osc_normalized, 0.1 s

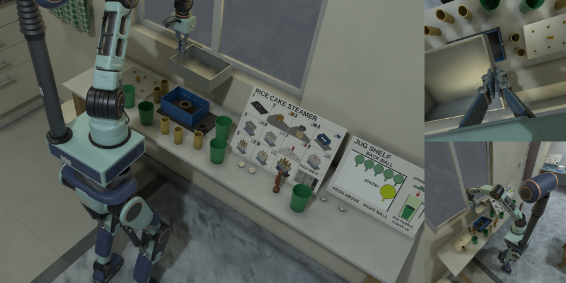R 572 82 291, -2 1 -100, 6 100 1, 2. Base. Camera -747 -869 1308, 63 36 -69, 55 -83 6

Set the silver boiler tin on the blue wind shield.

[0.000, 0.009, -0.144, 0.000, 0.000, 0.000, 1.00, 0.000, 0.000, 0.000]
